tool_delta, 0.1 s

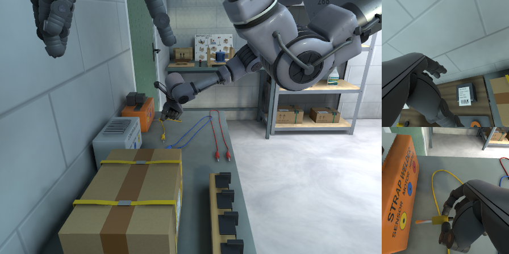R -137 461 1142, -49 87 -9, 38 31 87, 2, tips 13 33 108, 22 56 109, 5 45 63, -12 43 56, -28 40 51. L -82 24 301, 0 100 0, 93 0 37, 96, tips 15 12 123, 26 -105 124, 5 -106 125, -16 -106 122, -40 -102 103. Base. Camera 498, -1 40 92, 100 2 0

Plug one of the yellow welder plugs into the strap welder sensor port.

R503499502500501501498t503510495i499492495m500500500r500500500l500500500 L500500500 B500500500
